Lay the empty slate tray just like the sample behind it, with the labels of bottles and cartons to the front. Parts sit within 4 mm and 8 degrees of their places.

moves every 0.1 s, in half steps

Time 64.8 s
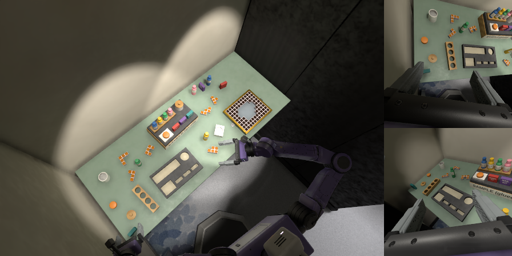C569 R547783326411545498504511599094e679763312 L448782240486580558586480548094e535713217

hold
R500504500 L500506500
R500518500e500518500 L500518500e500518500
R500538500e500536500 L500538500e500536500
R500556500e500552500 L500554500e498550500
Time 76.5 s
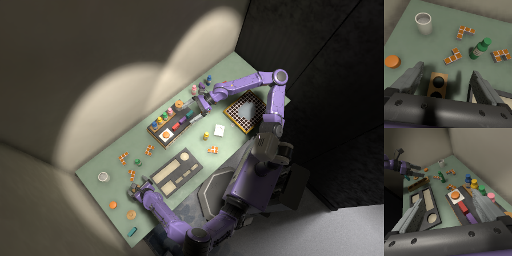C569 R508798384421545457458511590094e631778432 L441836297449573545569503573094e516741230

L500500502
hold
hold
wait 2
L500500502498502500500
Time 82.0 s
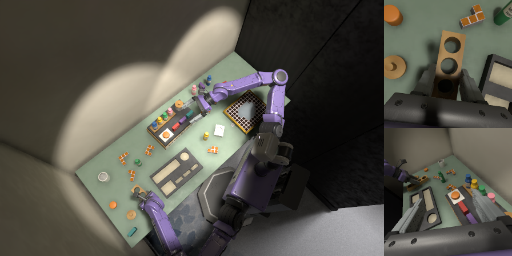C569 R508798384421545457458511590094e631778432 L451851283463588529562500579048e516791197

L518452527500456500500
L524462537500452500500
L529474542500452500500
L533484546500452500500
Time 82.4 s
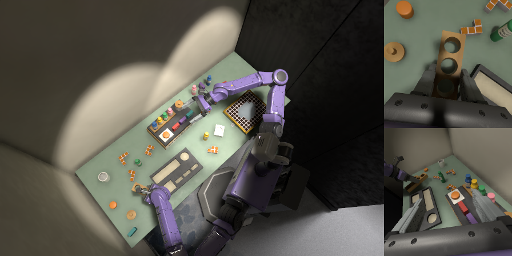C569 R508798384421545458458511590094e631778432 L455845289456588518538500593048e511783202

L535492548500452500500
L537496550500452500500
L537498550500452500500
L537500548500452500500
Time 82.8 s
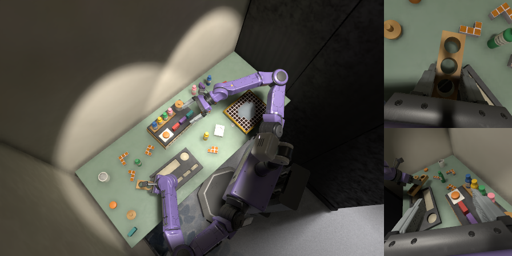C569 R508798384421545458458511590094e631778432 L461844297453588504510500600048e503772214

L537500548500452500500
L539500548500452500500
L539498550502452500500
L539498550502452500500
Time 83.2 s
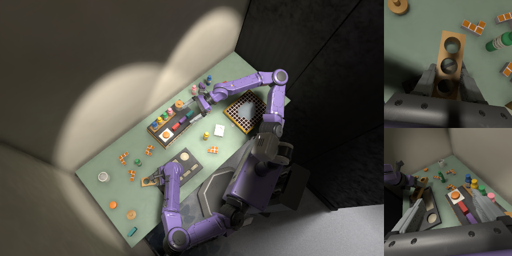C569 R508798384421545458458511590094e631778432 L467844306454588491481500598048e498765231

L539500550500452500500
L539500548500452500500
L539500548500452500500
L539504544500454500500
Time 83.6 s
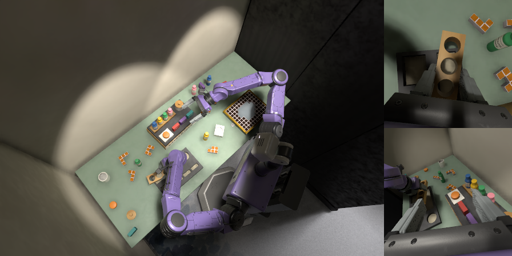C569 R508798384421545458458511590094e631778432 L474844314458588478454500589048e495763247

L533510538500460500500
L526518528500466500500
L515524517500474500500
L507522508502484500500
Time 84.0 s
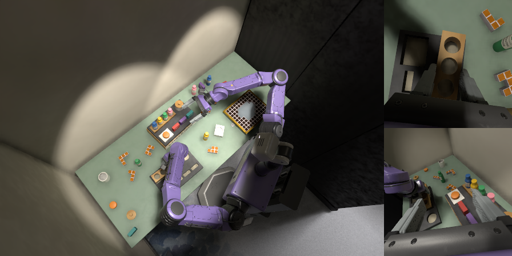C569 R508798384421545457458511590094e631778432 L478848318463588470437500578048e494764258

L502516502502492500500
hold
L502502500500498500500
L500500500
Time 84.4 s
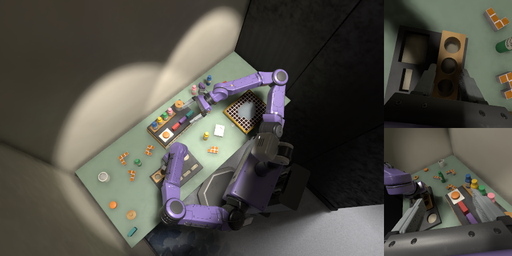C569 R508798384421545457458511590094e631778432 L478849319464588470435500576048e493766259

hold
hold
L500504498
L500508498
L500512500
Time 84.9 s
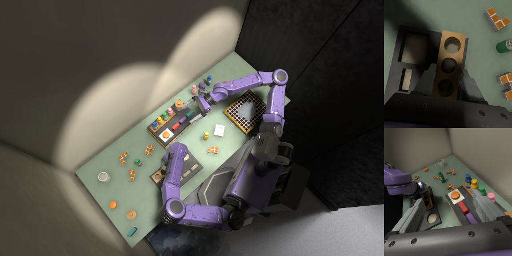C569 R508798384421545457458511590094e631778432 L478850318464588470435500576048e493766259

L500514500
L500518500
L500522500
L500520500
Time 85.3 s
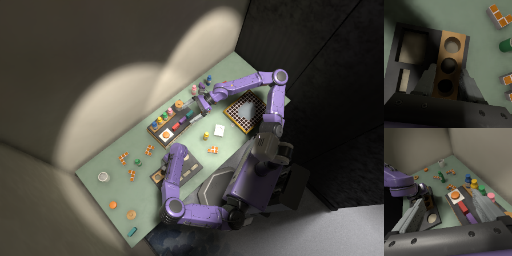C569 R508798384421545457458511590094e631778432 L478853318464588470435500576048e492768260

L500512500
hold
hold
L500502500500500500510
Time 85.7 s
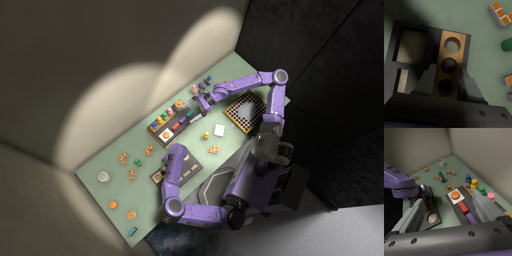C569 R508798384421545457458511590094e631778432 L478854318464588470435500576048e492769260

hold
hold
hold
L500496500500502500500
L498472500500504500500
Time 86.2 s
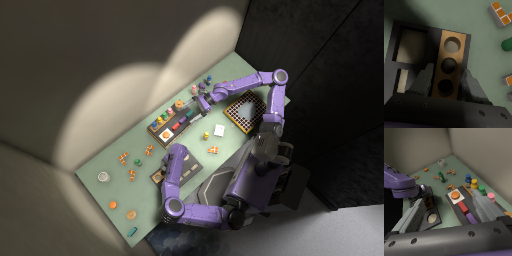C569 R508798384421545457458511590094e631778432 L478854318464588470436500577058e492769260

L492444501500508500500
L470420498500516502500
L443412494498526502500
L413418490498534502500
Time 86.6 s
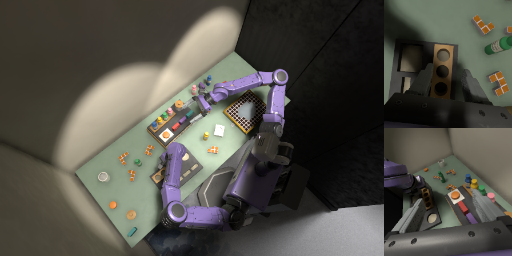C569 R508798384421544457458511590094e631778432 L472841318460588474444500583058e494763256

L393432489498538502511
L381446488498538502500
L375458486498538502500
L371468486500538502500
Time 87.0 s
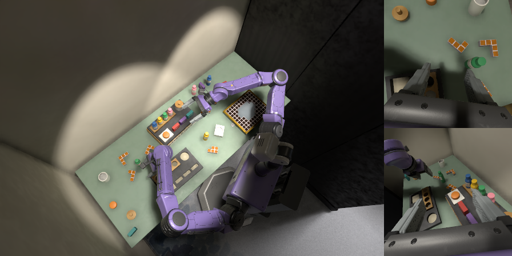C569 R508798384421545457458511590094e631778432 L452832316455587482464500593069e496761248

L371476486500538504500
L369484486500540504500
L369490486500540504500
L369498486500540504500
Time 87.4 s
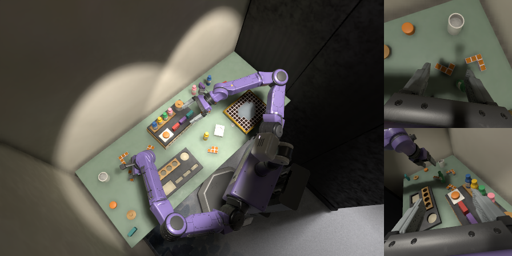C569 R508798384421545457458511590094e631778432 L430829314451587493487500599069e494764244

L369504488500538504500
L371512488500538504500
L373520488500538504500
L377532488500538504500
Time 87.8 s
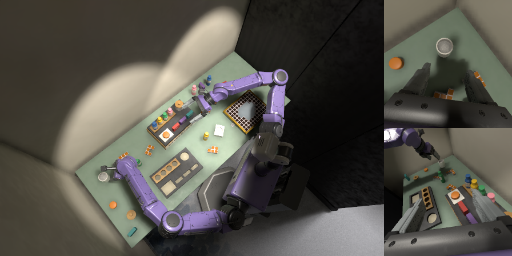C569 R508798384421545458458511590094e631778432 L408831312450586504509500600069e491772246

L383540490502538504500
L401548492502534504500
L422554495502528502500
L450552497500522502500
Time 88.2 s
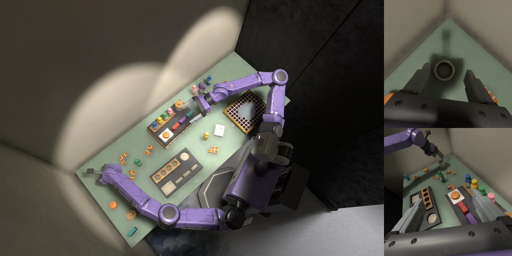C569 R508798384421545458458511590094e631778432 L391839310451586514528500596069e488782254

L472546500500516502500
L488532503
L496516502502504502500
hold
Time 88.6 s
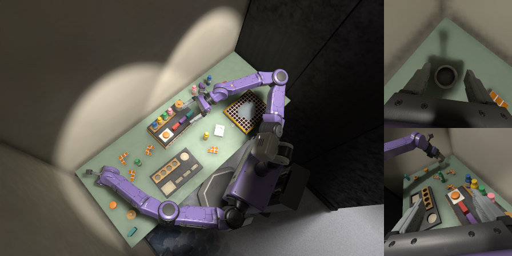C569 R508798384421545457458511590094e631778432 L389844310451585517534500594069e487788258

hold
hold
L500512500500500500496
L500526498
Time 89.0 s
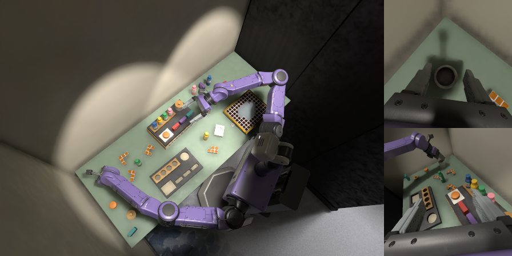C569 R508798384421545457458511590094e631778432 L389845310451585518534500594065e487788257

L500536500500500500496
L500540500
L500534500
L500526500
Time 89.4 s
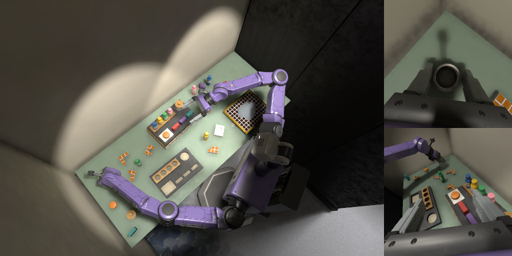C569 R508798384421545457458511590094e631778432 L389851310451585518534500594061e487791258

hold
L500506500
L500500500500500500497
hold
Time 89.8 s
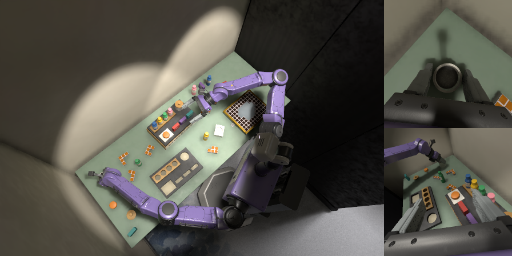C569 R508798384421545457458511590094e631778432 L389852310451585518534500594058e487792258

L500500500500500500496
L500500500500500500496
hold
L502500500500500500496
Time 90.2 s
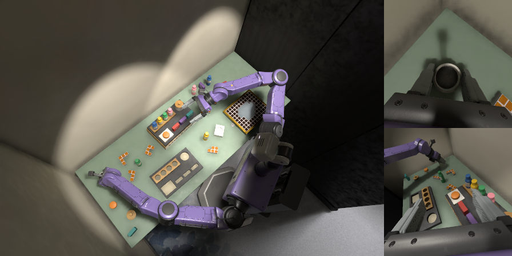C569 R508798384421545457458511590094e631778432 L389853310451585518534500594051e487792258

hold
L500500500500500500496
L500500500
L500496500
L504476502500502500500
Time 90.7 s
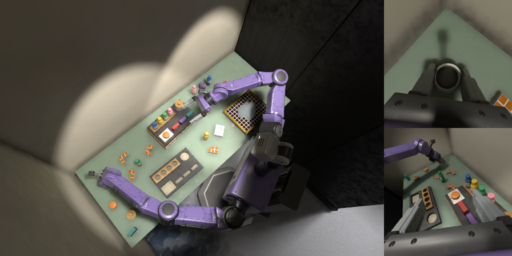C569 R508798384421545457458511590094e631778432 L389852310451585518534500594051e487792258

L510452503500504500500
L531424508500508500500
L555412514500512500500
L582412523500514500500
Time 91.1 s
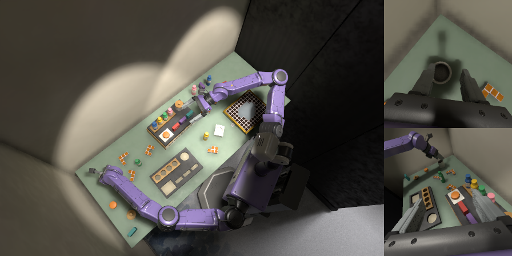C569 R508798384421545457458512590094e631778432 L395840312451585520538500592051e488785252

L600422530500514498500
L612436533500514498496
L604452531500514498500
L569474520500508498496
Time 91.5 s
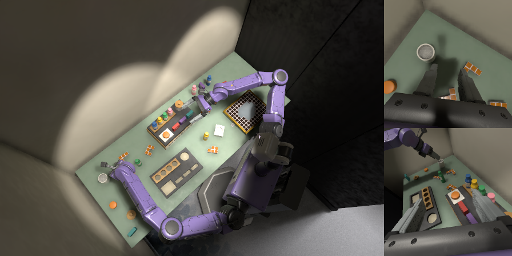C569 R508798384421545457458512590094e631778432 L412829317453585524546500589039e491775241

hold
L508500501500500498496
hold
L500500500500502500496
